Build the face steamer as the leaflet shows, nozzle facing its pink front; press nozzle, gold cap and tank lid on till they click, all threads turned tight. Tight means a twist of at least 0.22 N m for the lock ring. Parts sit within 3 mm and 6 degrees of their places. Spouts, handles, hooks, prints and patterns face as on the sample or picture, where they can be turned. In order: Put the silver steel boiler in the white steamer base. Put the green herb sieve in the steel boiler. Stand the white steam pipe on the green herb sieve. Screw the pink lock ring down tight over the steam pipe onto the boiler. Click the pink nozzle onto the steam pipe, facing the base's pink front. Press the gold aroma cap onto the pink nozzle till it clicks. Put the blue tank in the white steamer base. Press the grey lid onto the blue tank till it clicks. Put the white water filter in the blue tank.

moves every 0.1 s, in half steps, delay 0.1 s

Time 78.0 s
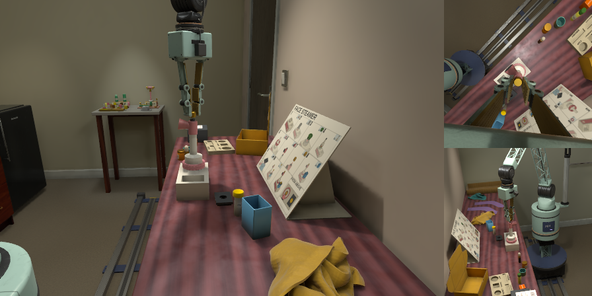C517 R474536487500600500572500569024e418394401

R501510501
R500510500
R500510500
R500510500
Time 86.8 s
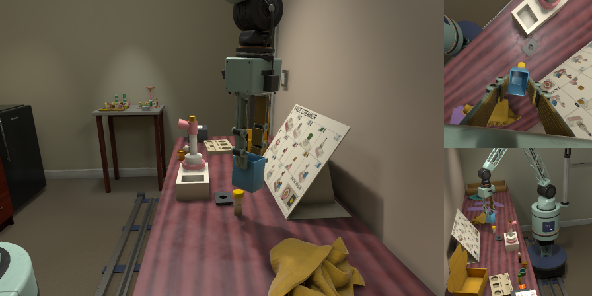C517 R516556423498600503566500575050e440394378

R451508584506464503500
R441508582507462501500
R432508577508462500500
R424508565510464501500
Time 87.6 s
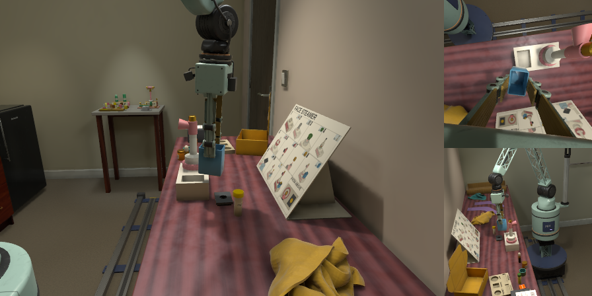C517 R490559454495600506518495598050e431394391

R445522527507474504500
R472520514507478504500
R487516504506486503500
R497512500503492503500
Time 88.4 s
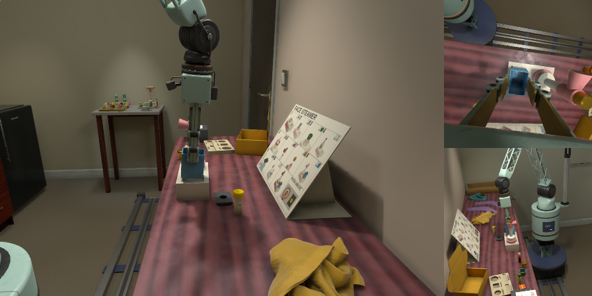C517 R477565461492599509494490599050e428394395

hold
R501504499
R501508499
R501510499
R501508499
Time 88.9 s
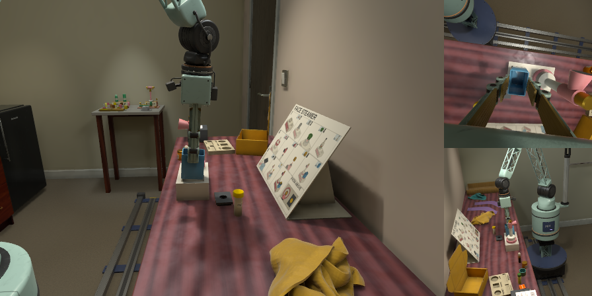C517 R477566460492599509494490599050e429395396

R503506497
R501504496499500499500
R499506499497502497500
R496508504494500494500
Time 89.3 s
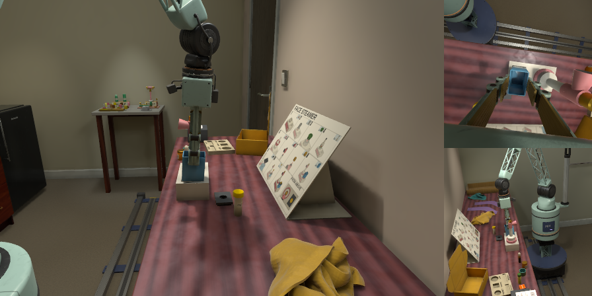C517 R478567460492599509494490599050e430395396

R494508506491500494500
R494508506493500493500
R493508504496500493500
R496508504496500493500
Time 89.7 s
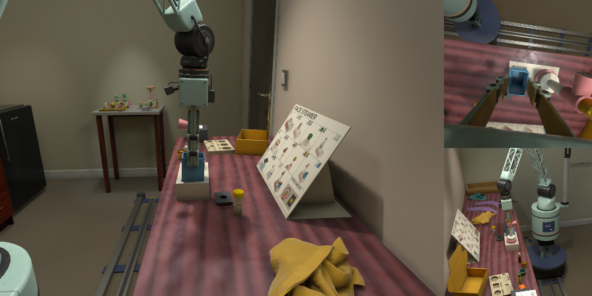C517 R477569461497600503494497600050e428396400

R497508506494500494500
R499512504
R499512501
R500510500
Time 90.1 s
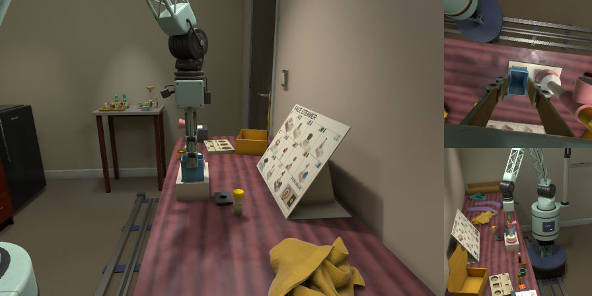C517 R476571462501600500494501600050e427397403

R500510500
R500512500
R500512500
R500510500
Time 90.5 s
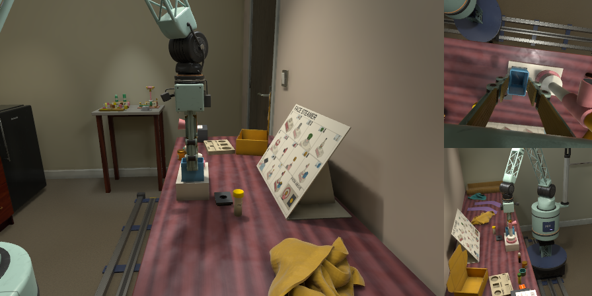C517 R476573462500600500494500600050e428398404

R499506499
hold
R500500500
hold
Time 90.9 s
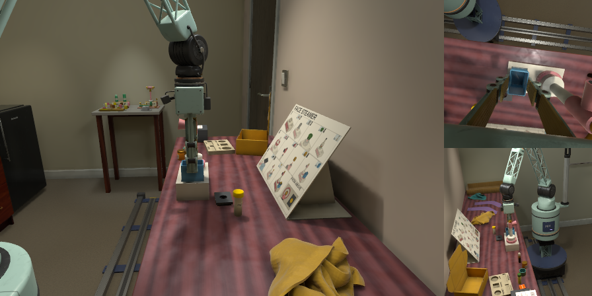C517 R476575462501600500494500600050e429398405

hold
R500500500500500500518
hold
hold
hold
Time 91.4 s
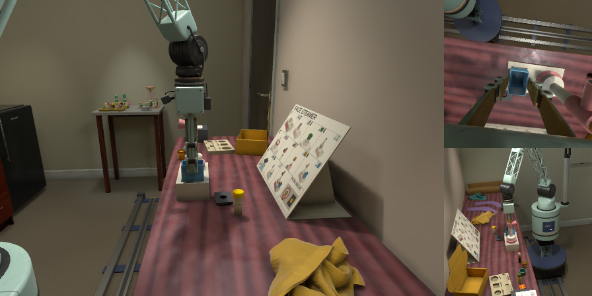C517 R476575462501600500494500600068e429398405

R500498500
R500478500
R504458499
R530448487
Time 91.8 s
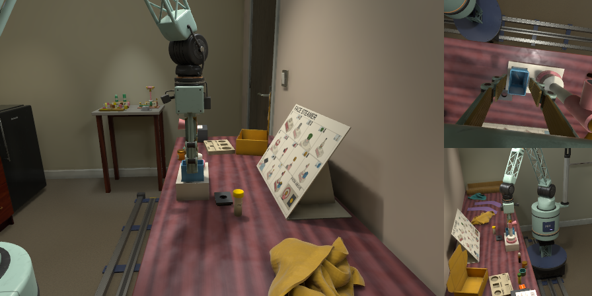C517 R476574462501600500494500600068e428398404

R562456474499498501518
R588480463
R592508462499498501500
R581550467499498499500
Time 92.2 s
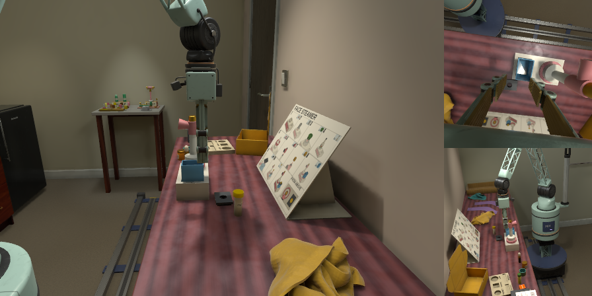C517 R487565457500600500493500600071e430396397

R559582477
R537596486499498496500
R520588491
R507568496
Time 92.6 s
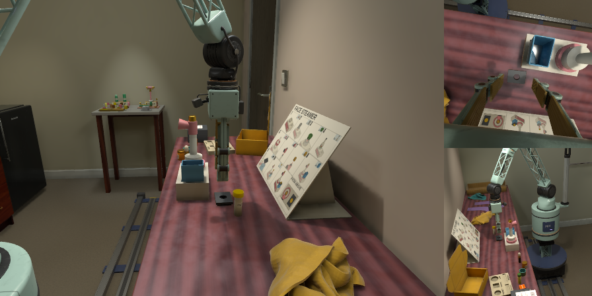C517 R500579452499600500492500600086e445403402

R503548497500498497500
R500530497
R500518500
hold
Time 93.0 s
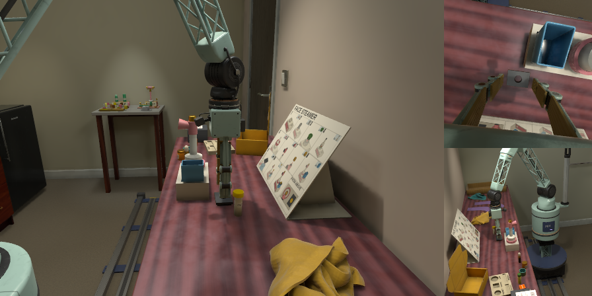C517 R501590451500600500490500600086e451409407

hold
hold
R500514500
R501524499
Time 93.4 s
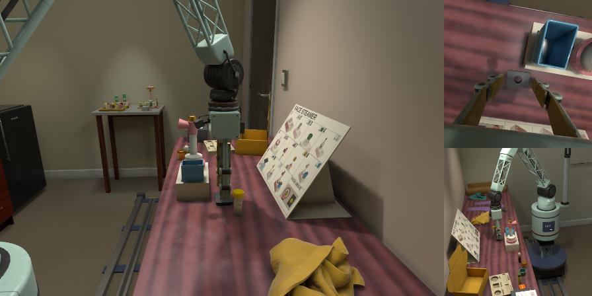C517 R501591452500600500490500600086e452409408

R501526499
R500518500
R500512500
R500508500
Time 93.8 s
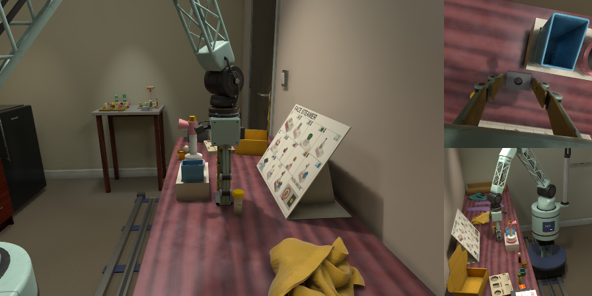C517 R501596452500600500490500600086e454412410

hold
hold
R499500499500500500460
R500500500500500500460
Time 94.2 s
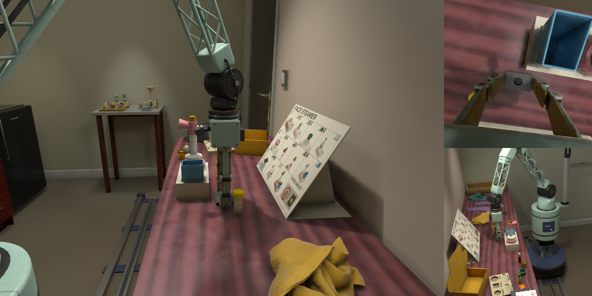C517 R501597451500600500490500600086e454412410

R500500500500500500460
R500500500500500500460
R500500500500500500490
R500500500500500500490
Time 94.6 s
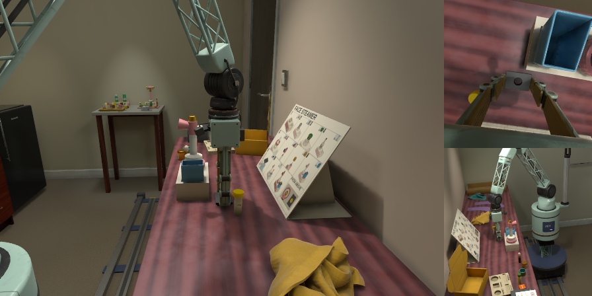C517 R501597451500600500490500600071e454412410

R500500500500500500490
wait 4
R500478500500494500500
R499454501500486500500
R499430501501476501500
R499422504501468501500
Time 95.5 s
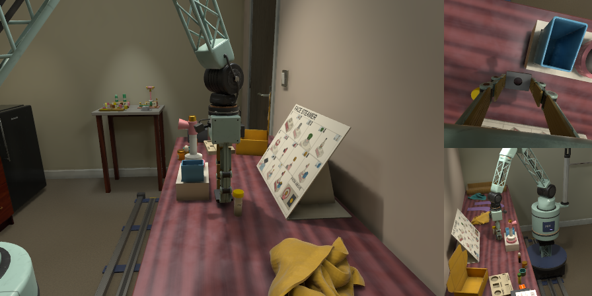C517 R501590452500600500483500599071e449407406

R499418504501462501500
R497422508501462501500
R496434510503462503500
R494442511503462503500
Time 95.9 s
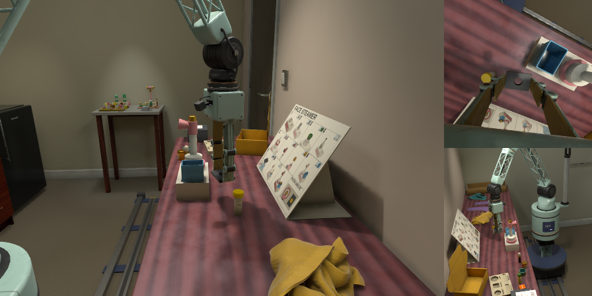C517 R500573453500600502457498590071e441400398

R494452514501460501500
R493458516501460501500
R493468518501462501500
R492476520504462501500
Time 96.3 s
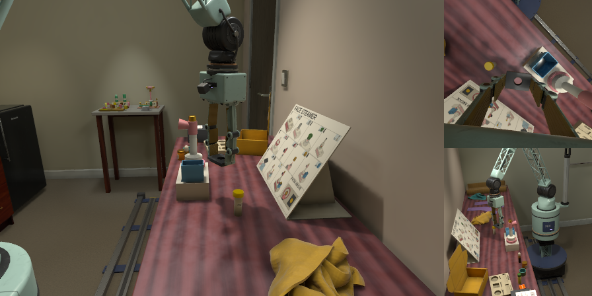C517 R499564455499600503436497577071e437398396

R489486525504462501500
R485492530503462500500
R476498535503462500500
R466500534504462501500
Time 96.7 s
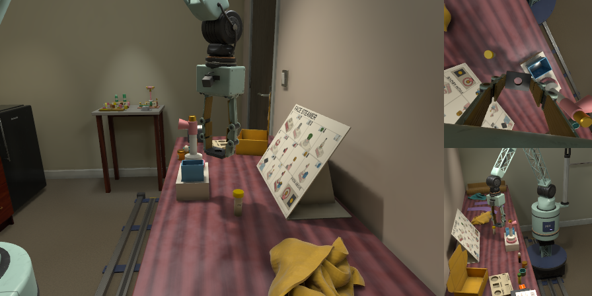C517 R496561461497600504415495552071e435397398

R455500523506462500500
R449500509506462500500
R442502493506462500500
R439508482504462501500
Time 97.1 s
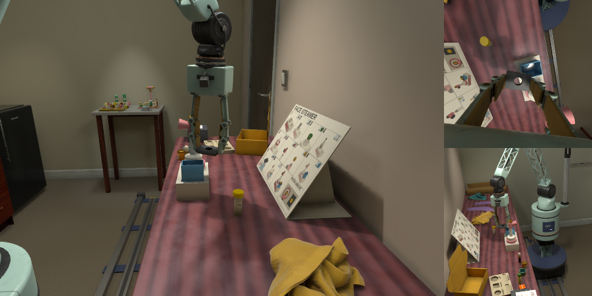C517 R486561465497600506404495526071e429395397

R449512480504464501500
R465516485503468503500
R482518493500476503500
R492516497500484503500
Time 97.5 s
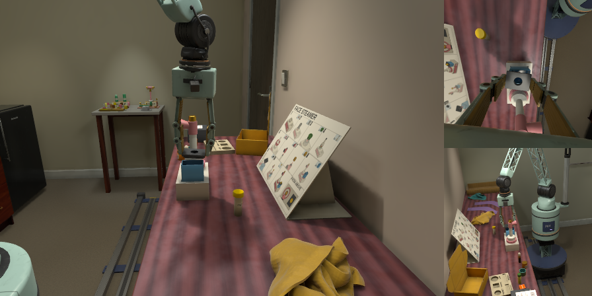C517 R477563462496600508400495503071e426394395

R497510500500492500500
R500508500501496499500
hold
R500500500500498500500
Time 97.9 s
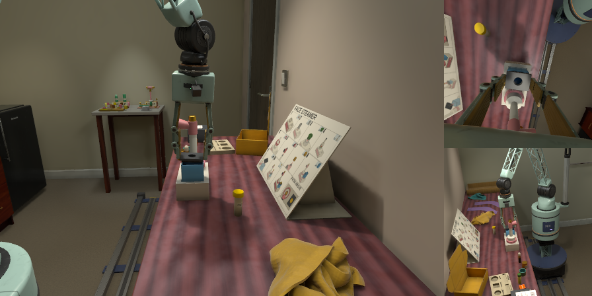C517 R476566462494600508400495495071e427394396

hold
hold
hold
R500504500
